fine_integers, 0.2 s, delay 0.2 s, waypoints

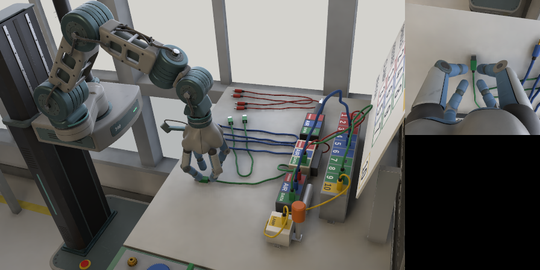R 550 -155 904, 0 0 -100, 63 78 0, 33, tips 0 -26 158, 26 0 158, 0 26 158, -27 0 158. Base. Camera 938 -900 1634, -37 72 -59, 92 38 -12
55017,-15483,90379,10465,29614,-24,3345,0,-2624,15778,2611,0,15791,0,2621,15786,-2670,0,15770,0,0,0

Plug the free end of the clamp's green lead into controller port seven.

54895,-15288,88965,10413,29480,0,2073,0,-2024,15778,1879,0,15695,0,1889,15690,-1939,0,15675,20,0,0
